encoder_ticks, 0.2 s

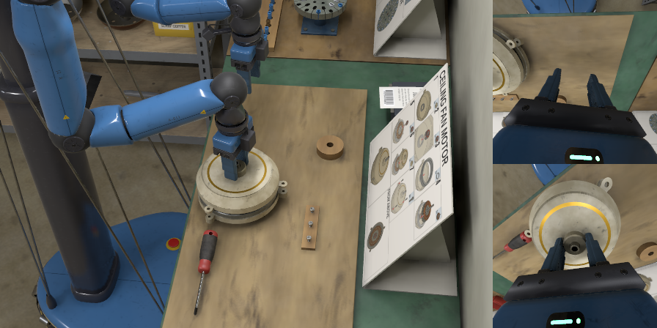R joints -19 -9 111 0 -102 38, 364 -119 116, 0 -1 -100, 32 95 -1, 41. L joints -19 -8 118 0 -110 8, 360 119 159, 0 -1 -100, 19 98 -1, 51. Torso joints 828. Base. Camera 640 -1313 1436, -14 67 -73, 99 15 -6
1831,1947,3313,2043,885,2479,41,1835,1955,3394,2052,796,2136,51,828,0,0,2048

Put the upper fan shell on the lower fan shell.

1831,1947,3303,2043,894,2479,1,1835,1954,3394,2053,796,2136,51,828,0,0,2048
